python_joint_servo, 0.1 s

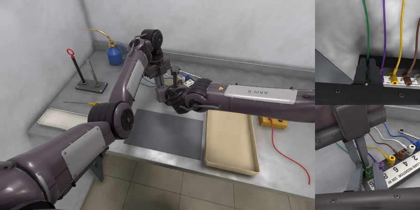R joints 89 13 -113 86 -21 -38 -59, 637 103 69, 75 37 -55, 44 -90 0, 18. L joints 59 -9 18 40 -27 -108 79, 659 128 52, -16 -21 -96, 80 -60 0, 5. Torso joints 683. Camera 132 19 570, 62 15 -77, 23 -97 0
right.servo_j([1.546, 0.221, -1.964, 1.498, -0.364, -0.662, -1.037])
right.gripper.move(0.018)
left.servo_j([1.023, -0.159, 0.315, 0.698, -0.464, -1.884, 1.371])
left.gripper.move(0.005)
torso.move(0.683)

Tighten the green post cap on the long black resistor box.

right.servo_j([1.590, 0.282, -2.046, 1.498, -0.205, -0.428, -1.202])
